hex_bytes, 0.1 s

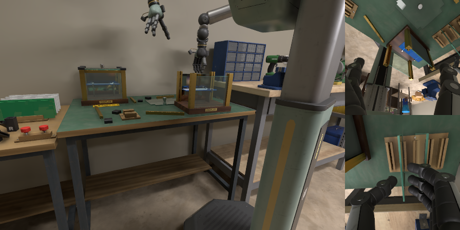R 192 43 1220, 0 100 -1, -41 1 91, 18, tips 0 -18 144, 23 17 146, 0 17 146, -23 17 147. L -66 -144 1021, 27 95 -12, 47 -2 88, 126, tips 0 76 145, 23 -102 129, 0 -74 147, -23 -100 131. Base. Camera 1027, 1 29 96, 100 -3 0

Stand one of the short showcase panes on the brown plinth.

7E87F184E8027F3802DC4800800800800800800800800800800800800800800800800800800000800800800800800800800800800800800800800800800
